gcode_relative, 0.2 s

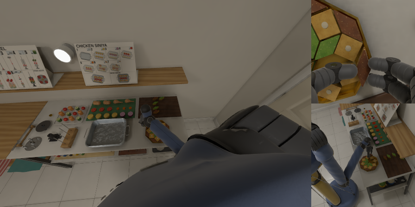R 545 -187 53, 0 0 -100, 79 62 0, 16, tips 0 -21 158, 15 17 159, -15 18 160. Base. Head -29 52. Camera 120 -41 949, 54 -30 -79, -48 -88 0

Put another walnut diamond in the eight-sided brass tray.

G91 G1 X-0.3 Y0.3 Z-10.6 A0.0 B0.0 C0.0 S0.9
